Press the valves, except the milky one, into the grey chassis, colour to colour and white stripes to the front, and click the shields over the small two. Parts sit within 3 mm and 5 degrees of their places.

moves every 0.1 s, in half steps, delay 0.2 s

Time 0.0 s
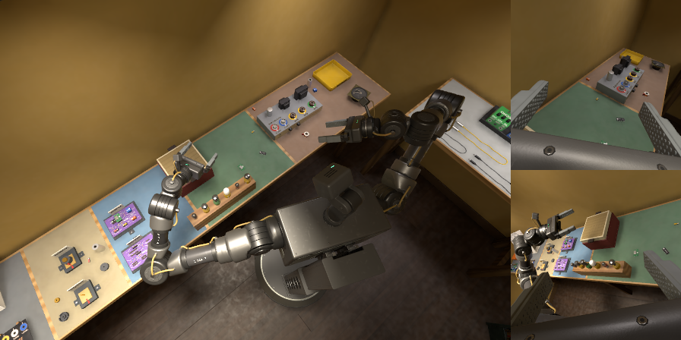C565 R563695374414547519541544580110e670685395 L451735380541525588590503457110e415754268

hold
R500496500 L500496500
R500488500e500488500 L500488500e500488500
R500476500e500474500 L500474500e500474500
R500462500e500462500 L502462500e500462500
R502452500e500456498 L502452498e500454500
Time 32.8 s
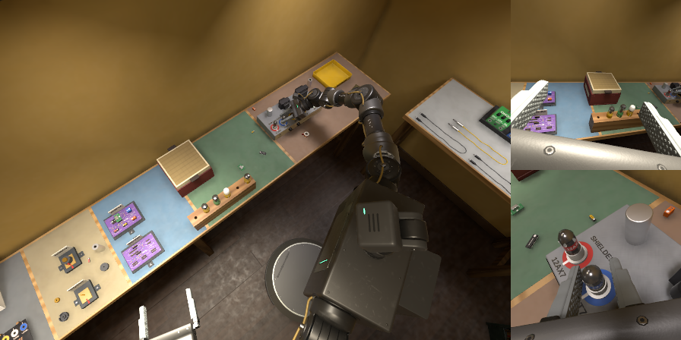C565 R541799464423562484480500598033e620714426 L444693243466525591594503534110e498711138

R500484502502502500500
R498464502
R492436492
R480420476
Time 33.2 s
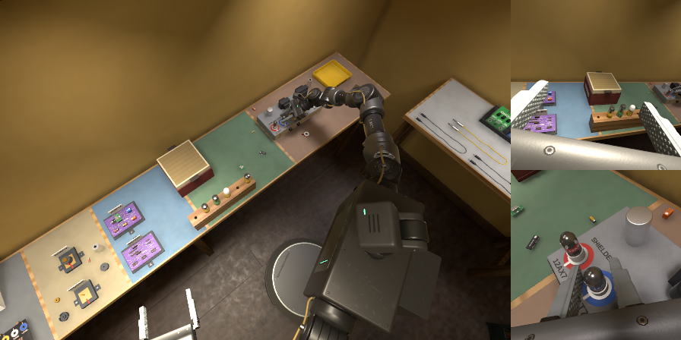C565 R540797464423562485481499598033e620714426 L444693243466525591594503534110e498711138

R461424452
R445442431500500500508
R433460419500502500500
R429474417
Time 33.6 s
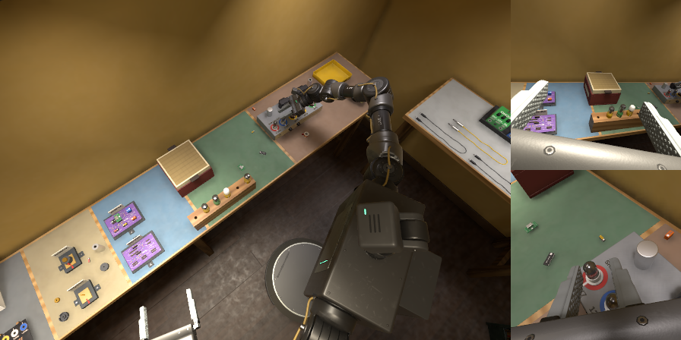C565 R535782457423562486481499598033e627704426 L445692243466524591594503534110e498711138

R425484415500502500500
R425492413
R429496413500502500500e454496509
R431498411
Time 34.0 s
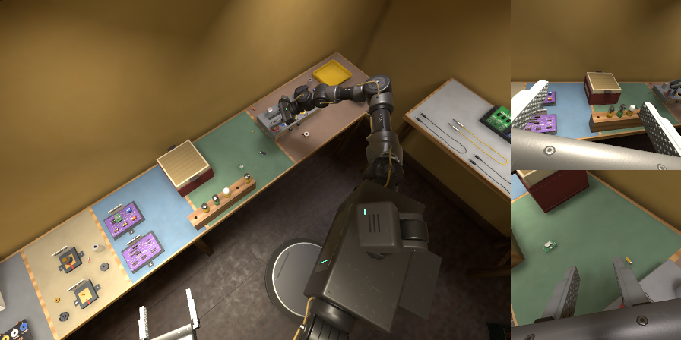C565 R520777440423562487483499598041e626702426 L444693243466525591594503534110e498711138

R433496411500502500500
R435498409
R437498405500502500500
R439498405
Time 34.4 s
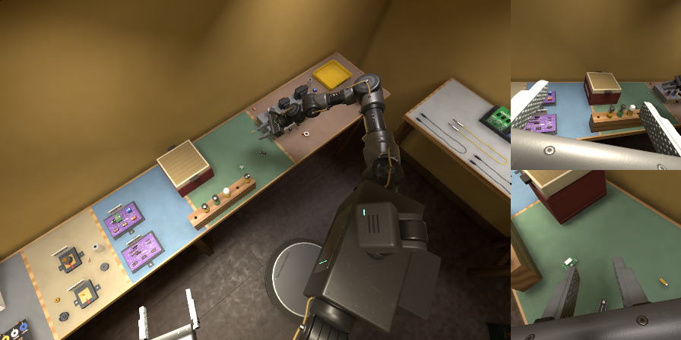C565 R506777422423562488484499599041e616701428 L444693243466525591594503534110e498711138

R443498403500502502500
R445498401e420504493
R447498399500502500500
R449496399500502500500
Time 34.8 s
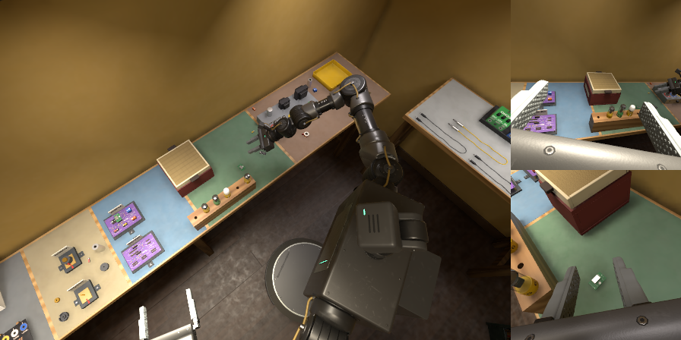C565 R494777402422562489485499599041e603703428 L444693243466525591594503534110e498711138

R453498397498502500500
R457498397500502500500
R457498395500502500500e404504469
R457498395500502500500
